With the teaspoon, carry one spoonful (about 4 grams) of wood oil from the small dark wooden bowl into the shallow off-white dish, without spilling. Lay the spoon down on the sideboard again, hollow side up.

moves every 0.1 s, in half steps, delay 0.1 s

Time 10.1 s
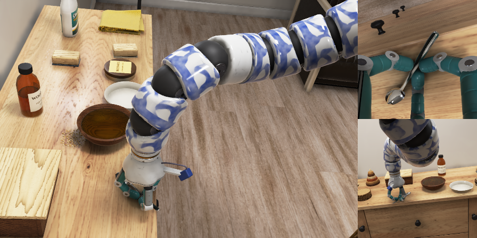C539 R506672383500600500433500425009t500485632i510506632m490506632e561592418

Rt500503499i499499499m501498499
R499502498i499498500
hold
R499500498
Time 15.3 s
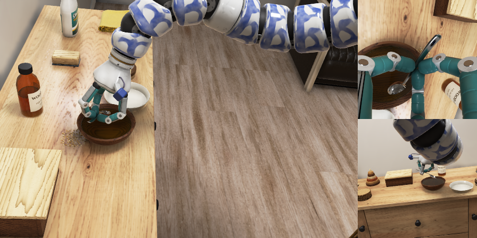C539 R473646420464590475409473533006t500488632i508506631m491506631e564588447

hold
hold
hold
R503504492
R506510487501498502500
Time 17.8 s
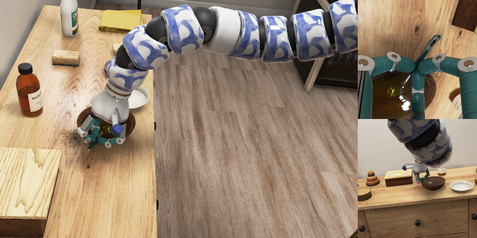C539 R474658413468595493408471528006t500488632i508506631m491506631e561591435

R503490497547500488500
R504482509543502490500
R511474534531502492500
R518470562
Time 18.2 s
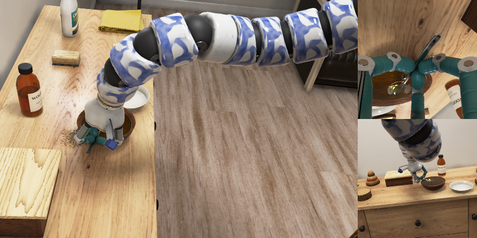C539 R474657413474595518407470520006t500488632i508506631m491506631e555587423

R524476594
R527486618504500499500e529490592
R526492634e533488601
R526496634e535488600
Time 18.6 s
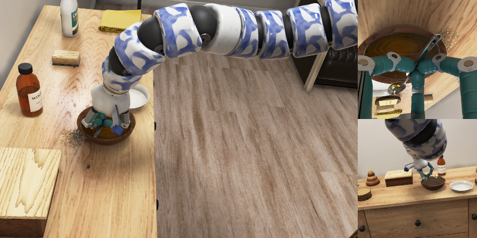C539 R477653427475594525406470518006t500488632i508506631m491506631e557586431

R522496618498500501500
R519498593494500502500
R515496567483500507500
R512494547470502512500
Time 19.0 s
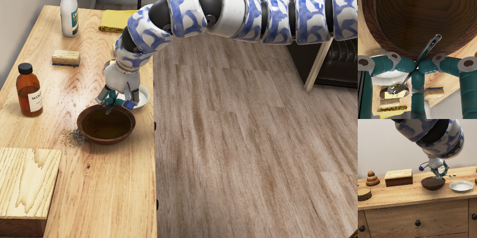C539 R481653448475594524406470518006t500488632i508506631m491506631e563584446

R509494535461502515500
R509494529458502519500
R508492525456502519500
R506492521454502520500
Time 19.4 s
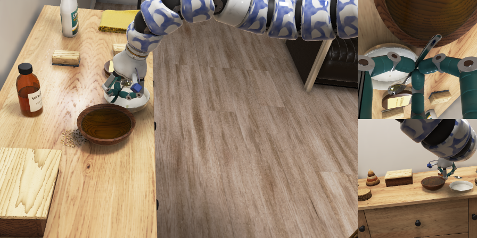C539 R483652455469595506409468525006t500488632i508506631m491506631e571585458

R507490519454502520500
R505490518454502520500
R505490518453504518500
R505490518455504517500
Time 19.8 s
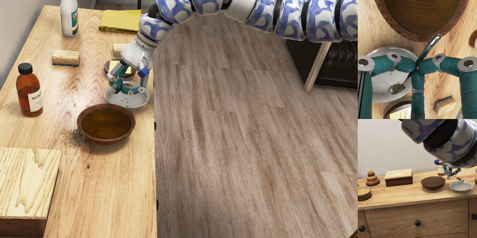C539 R483651458458589483413466536006t500488632i508506631m491506631e579588467

R505490518455504516500
R504488516455504517500
R501488514459504516500
R503492514465504514500
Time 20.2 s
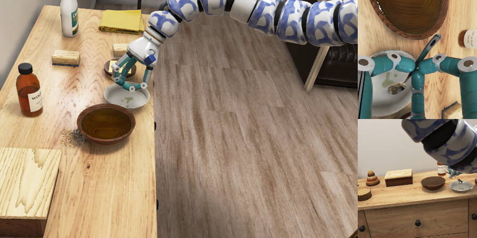C539 R484649460450577461417469546006t500488632i508506631m492506631e584593472

R503494507478502509500
hold
R502498499496500501500
hold
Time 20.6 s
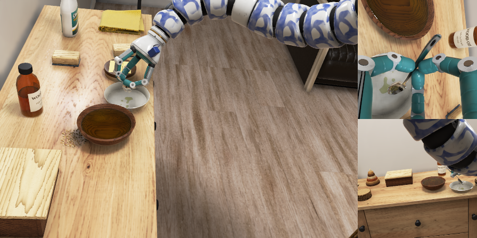C539 R484648462445567451419472552006t500488632i508506631m492506631e586596474

R501500497
hold
hold
hold
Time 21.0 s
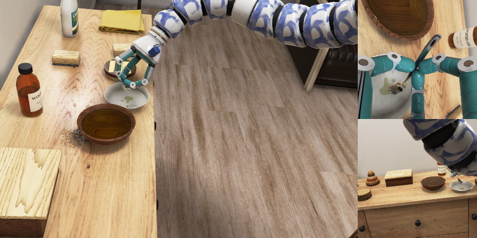C539 R484648462444566450420472552006t500488632i508506631m492506631e586596474

hold
hold
hold
hold
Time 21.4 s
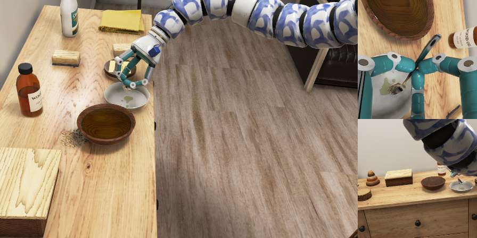C539 R484648462445567450420472552006t500488632i508506631m492506631e586596474

hold
hold
hold
hold
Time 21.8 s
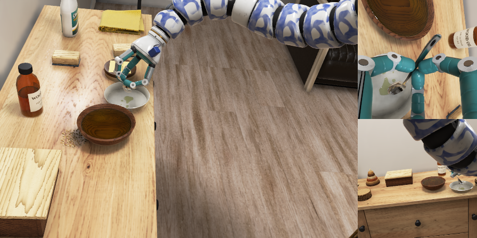C539 R484648462445567450419472552006t500488632i508506631m492506631e586596474

hold
hold
hold
hold
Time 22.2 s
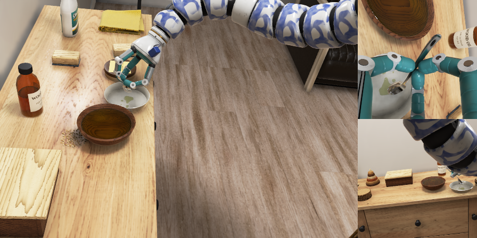C539 R484648462445567450419472552006t500488632i508506631m492506631e586596474

hold
hold
hold
hold
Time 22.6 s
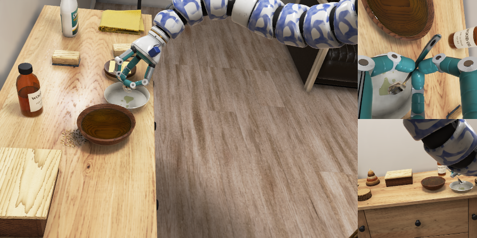C539 R484648462445567450419472552006t500488632i508506631m492506631e586596474

hold
R500498494506500498500
R498498490513498495500e496486500
R498498484524496491500e492476495
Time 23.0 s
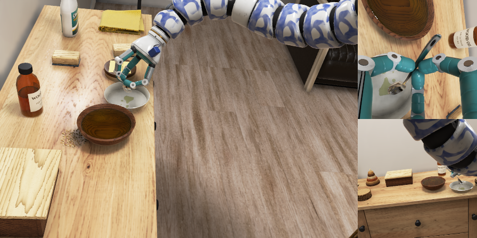C539 R484648462445567450419472552006t500488632i508506631m492506631e586596474

R496498478534496487500
R494496472541496484500
R492496473545496483500
R492496473544496481500
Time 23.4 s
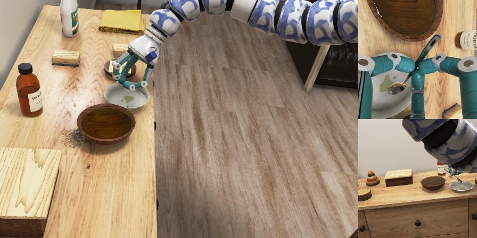C539 R484648460451578462416470546006t500488632i508506631m492506631e584592472

R492496473544494481500
R494498472544494481500
R493498471547494482500
R489496461541496484500
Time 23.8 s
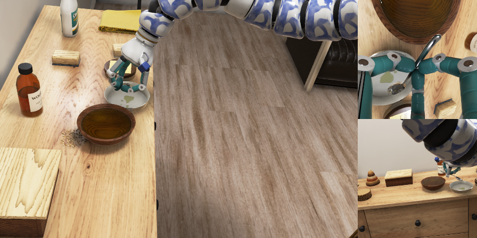C539 R483649456461590482412469535006t500488632i508506631m492506631e577587467

R487496445534496487500
R484494420520498490500e453490441
R479492397507498495500e459498439
R476492376496500500500e464504435
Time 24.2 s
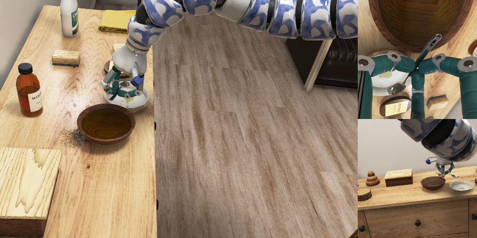C539 R482648448468595500408470526006t500488632i508506631m492506631e569584457

R475492368490500502500
R476494368486500501500
R477496376484500502500
R482504404476500505500
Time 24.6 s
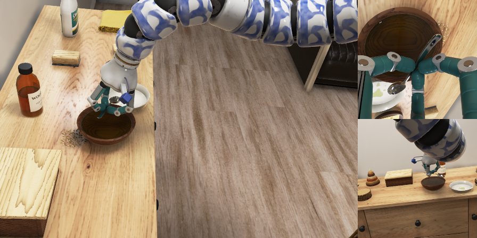C539 R477647427468595496409470527006t500488632i508506631m492506631e564585446

R489516433471500507500
R497528469469500508500
R500534489473500508500
R500538500481500507500
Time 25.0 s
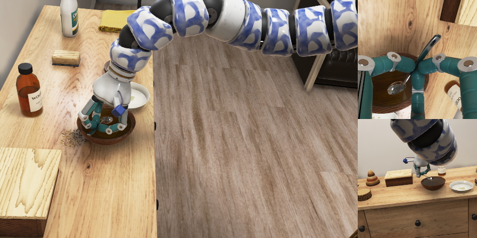C539 R475650414466592482409473532006t500488632i508506631m492506631e563589441

R501538502489500504500
R501532502
R502524499
hold
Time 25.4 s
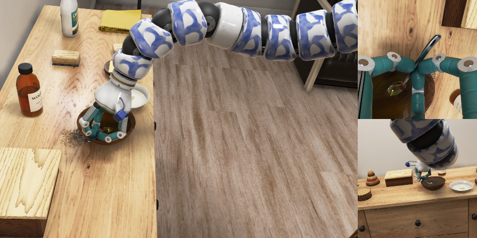C539 R475656414464590474410473534006t500488632i508506631m492506631e566593442

hold
hold
hold
hold
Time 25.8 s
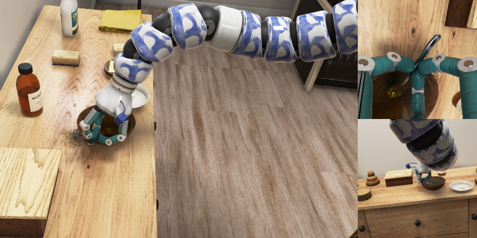C539 R475658414463589474410473534006t500488632i508506631m492506631e566594442

hold
hold
hold
hold
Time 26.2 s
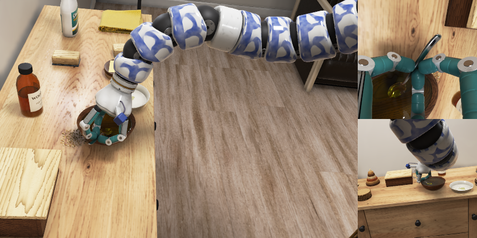C539 R475658414463589474410473534006t500488632i508506631m492506631e566594442

R500500494516500496500
R498500488532500494500
R496500484544500492500
R497500486548500490500e458476437
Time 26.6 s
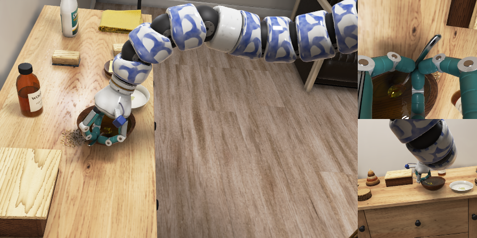C539 R475658414465592481410472532006t500488632i508506631m492506631e565593440

R496498489549500489500e454474432
R497496493549500489500
R501490497547502488500
R504482509543502490500
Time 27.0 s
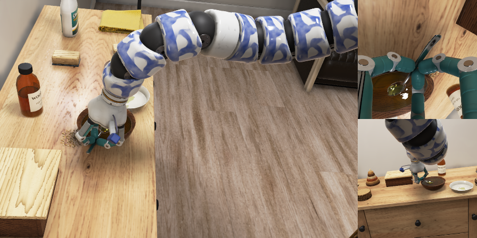C539 R474659412470595506408470524006t500488632i508506631m492506631e558589429

R511474534531502492500
R518470562
R522476596
R525486619
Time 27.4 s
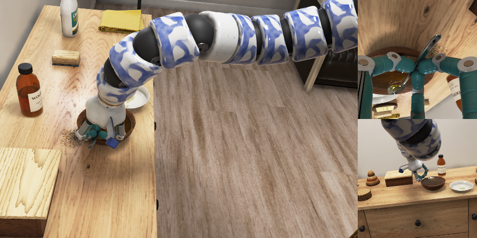C539 R475655418474594524407469518006t500488632i508506631m492506631e555586424

R527494631
R528496633e537488600
R525496619500500500500
R521498599496500501500
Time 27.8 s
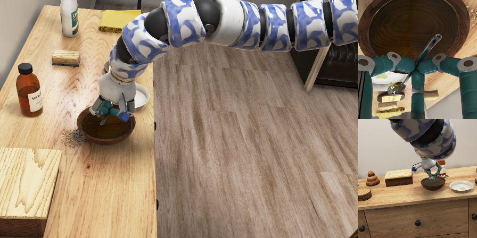C539 R479653438475593525406470518006t500488632i508506631m492506631e561585439

R515498571483500507500
R512496553472500511500
R510494537463502515500
R509492529458502519500
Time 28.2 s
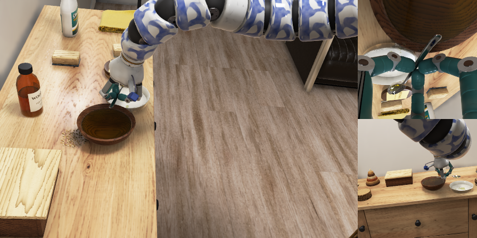C539 R482653453472594518407469521006t500488632i508506631m492506631e567584452

R508492525454502520500
R507492523454502520500
R506490521454502520500
R504488520454502520500
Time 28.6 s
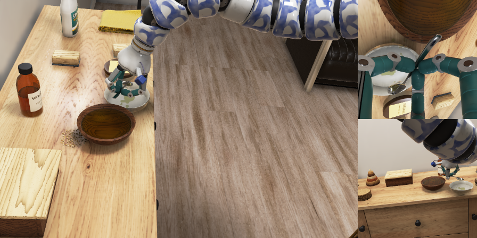C539 R484652457463593495411467530006t500488632i508506631m492506631e576586463

R505490518453502518500
R507492517455504517500e534522538
R505490518455504517500
R502488516455504517500
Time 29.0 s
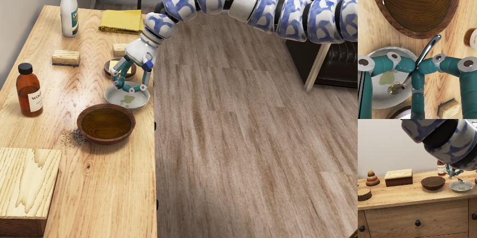C539 R484650460454584471415467541006t500488632i508506631m492506631e582590470

R501488514459504516500
R503490514465504514500
R503492507476502509500
hold
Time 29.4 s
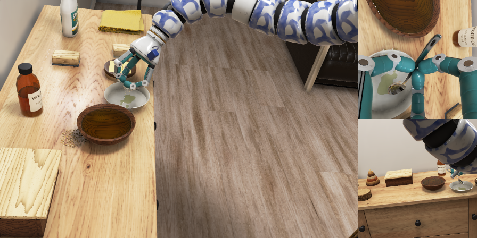C539 R484648462446570454419471551005t500488632i508506631m492506631e586594474

hold
R501500497
hold
hold
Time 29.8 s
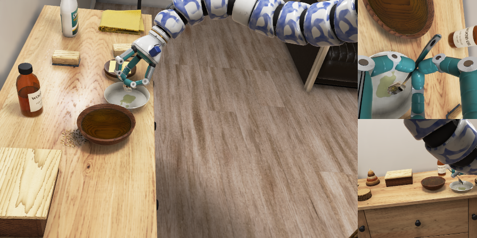C539 R485648463444566450420472552005t500488632i508506631m492506631e586595475

hold
hold
hold
hold
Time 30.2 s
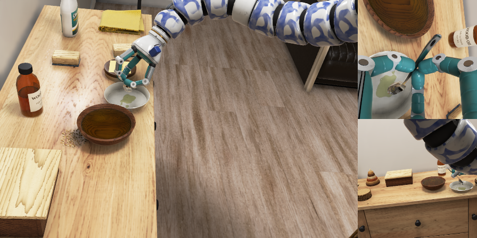C539 R485648463444566450420472552005t500488632i508506631m492506631e586595475

hold
hold
hold
hold
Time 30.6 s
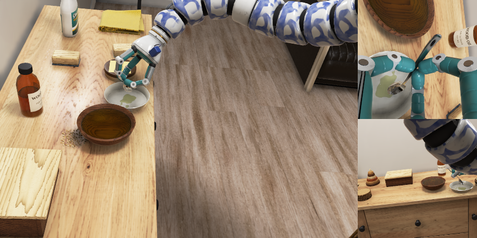C539 R485648463444566450420472552005t500488632i508506631m492506631e586595475

hold
hold
hold
hold
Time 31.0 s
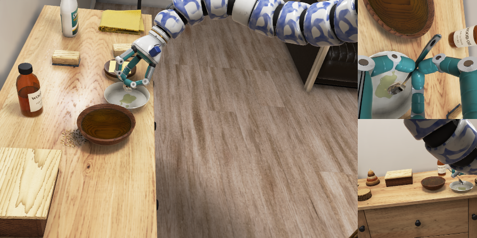C539 R485648463444566450420472552005t500488632i508506631m492506631e586595475

hold
hold
hold
hold
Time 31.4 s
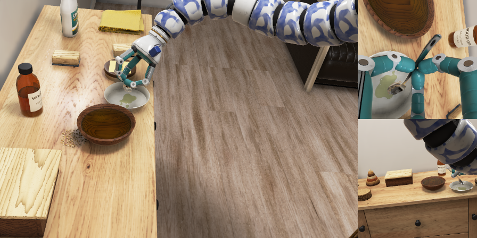C539 R485648463444566450420472552005t500488632i508506631m492506631e586595475

hold
hold
hold
hold
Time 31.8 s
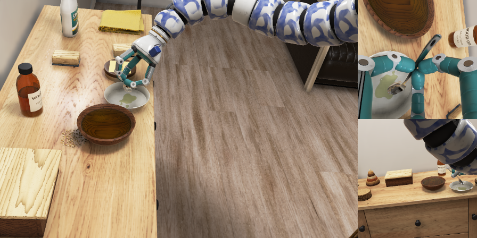C539 R485648463444566450420472552005t500488632i508506631m492506631e586595475

R500498494506500498500
R498498490511500496500
R497498482522498491500
R495498476534496487500
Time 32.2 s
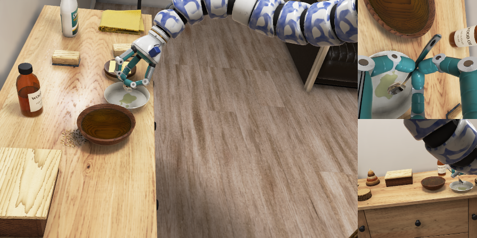C539 R485648463445568452419472552005t500488632i508506631m492506631e586595475

R494496472541494484500
R491496471544494481500
R490496469544496481500
R490496469547496482500
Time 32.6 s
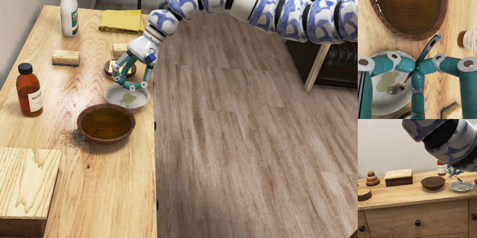C539 R484649459453581466415469543005t500488632i508506631m492506631e583590471

R492496469547496482500
R492498469546496480500
R490496459540496482500e444472451
R487496445533496485500
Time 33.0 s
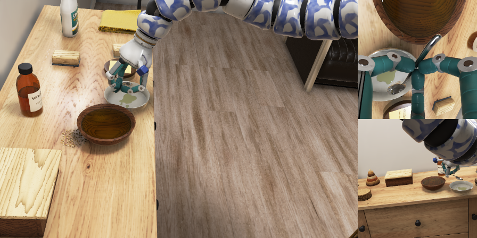C539 R483649455463592488411468533005t500488632i508506631m492506631e576585465

R484494420
R478492395505498496500
R475490375496500500500
R474492366490500502500
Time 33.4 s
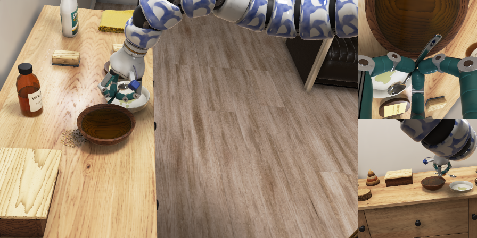C539 R481648444469595501408470527005t500488632i508506631m492506631e568583455

R475492368486500501500
R477496376482500503500e476510443
R483504406476500505500
R490516435472498506500
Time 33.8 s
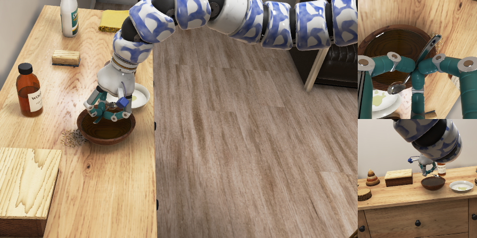C539 R476647422468595494409471529005t500488632i508506631m492506631e563586443

R495528470471500507500
R498534490473500508500
R500538500479500508500
R503538501
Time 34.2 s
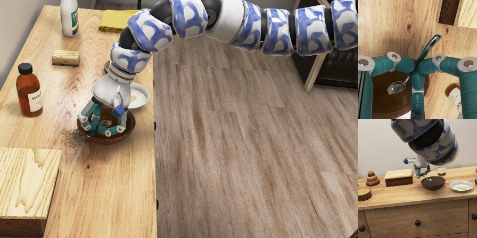C539 R474651414465591479410473533005t500488632i508506631m492506631e564590442

R501532502
R502524499498500501500
hold
hold
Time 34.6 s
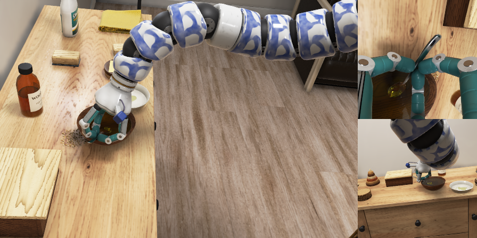C539 R475657414463589474410473534005t500488632i508506631m492506631e566593443

hold
hold
hold
hold
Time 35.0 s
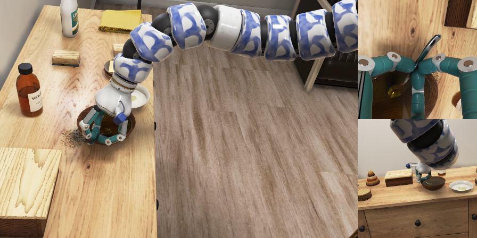C539 R475658414463589474410473535005t500488632i508506631m492506631e566593443

hold
hold
hold
R500500494516500498500
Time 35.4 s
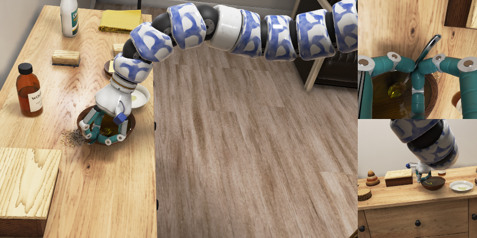C539 R475658414463589474410473535005t500488632i508506631m492506631e566593443

R500500489532500494500
R499500486546500491500
R499500486549500489500
R497500486549500489500
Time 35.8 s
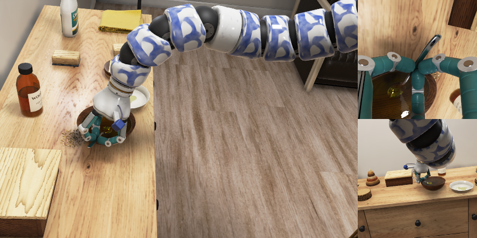C539 R475658413466593487409471530005t500488632i508506631m492506631e563592438

R498496490549500487500
R501490497549502487500
R504482509543502490500
R511474534531502492500
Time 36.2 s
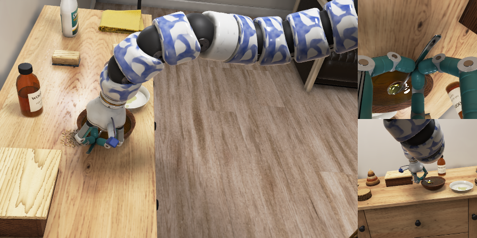C539 R474658413472595513407469522005t500488632i508506631m492506631e557588426

R518470562e502480532
R522476596
R527486618
R527492631
